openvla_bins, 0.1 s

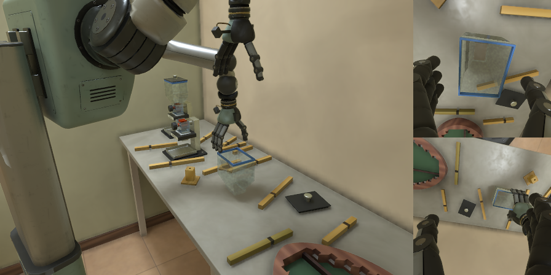R 95 -192 839, 4 93 37, -69 -25 68, 126, tips 0 -75 145, 23 74 147, 0 74 147, -23 74 147. L 99 17 1136, 10 91 39, 86 -28 43, 118, tips 0 68 145, 23 -67 147, 0 -68 147, -23 -67 147. Base. Camera 1441, -4 -93 -38

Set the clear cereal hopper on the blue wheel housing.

128 128 128 128 128 128 255 128 128 128 128 128 128 128 128 128 128 128 128 133 129 125 126 131 133 240 128 128 128 128 128 128 128 128 128 128 128 128 128 128 128
